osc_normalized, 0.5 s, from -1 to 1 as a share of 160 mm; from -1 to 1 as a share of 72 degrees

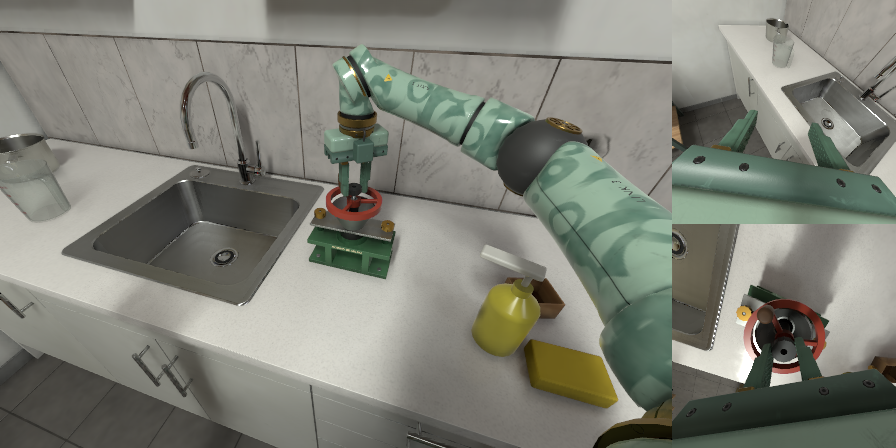R 587 -317 1081, 1 -1 -100, -15 -99 1, 31. L 545 287 1170, 86 7 -50, 9 -100 1, 72. Base. Head -28 38. Camera 139 -40 1397, 70 -36 -62, -46 -89 0

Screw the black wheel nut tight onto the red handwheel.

[-0.002, -0.006, -0.028, 0.000, 0.001, -0.010, 0.58, 0.000, 0.000, 0.000, 0.000, 0.000, 0.000, -0.30, 0.000, 0.000, 0.000, 0.000, 0.000]
